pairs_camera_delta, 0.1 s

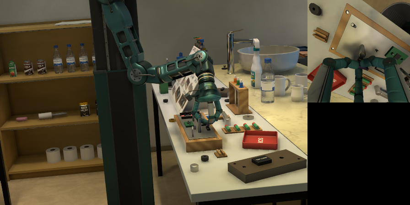R 205 82 1505, 7 98 20, -8 -20 98, 5, tips 0 -8 134, 11 6 137, -9 5 136. Base. Camera 1373, -7 -96 -26

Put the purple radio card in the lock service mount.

position x=-2 y=+2 z=-1 rotation rx=-0.7 ry=+0.1 rz=-0.1 grip=-5 thumb thumb_x=+0 thumb_y=+0 thumb_z=+1 index index_x=-10 index_y=-3 index_z=-6 middle middle_x=+8 middle_y=-3 middle_z=-6 | base forward=+0 left=+0 turn_left=+0.0
